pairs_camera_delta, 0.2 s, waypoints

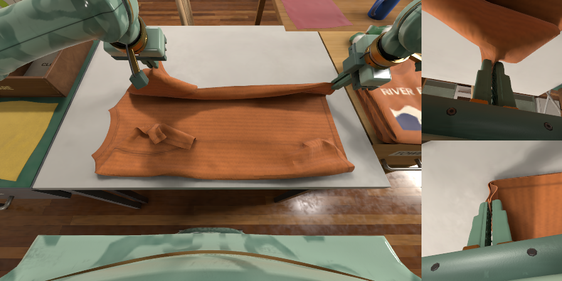R 361 -162 487, -1 16 99, -3 99 -16, 4. L -152 -202 445, -1 -6 100, -100 -1 -1, 4. Base. Head 0 63. Camera 1199, 0 -45 -89

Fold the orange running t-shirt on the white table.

R: position x=+0 y=+0 z=+1 grip=+1 | L: position x=-1 y=+1 z=+0 grip=+2 | base forward=+0 left=+0 turn_left=+0.0
